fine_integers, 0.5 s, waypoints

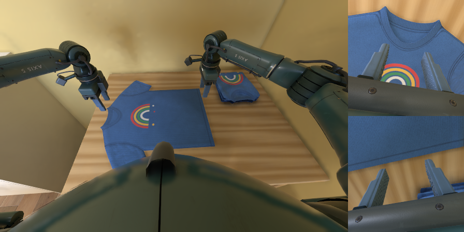R 564 -175 862, -1 1 -100, 100 -1 -1, 58. L 508 262 865, 0 0 -100, 100 -1 0, 52. Base. Head -4 52. Camera 104 -5 1267, 61 -4 -79, -7 -100 0
56372,-17512,86230,-22274,-22007,-36,5794,50771,26158,86498,-22284,-22122,54,5169,0,0,0,-688,9075

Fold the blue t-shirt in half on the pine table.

61267,-17488,80955,-22274,-22007,-36,5194,61943,25666,81775,-22325,-22151,-23,5169,-1,4,4,-702,9067
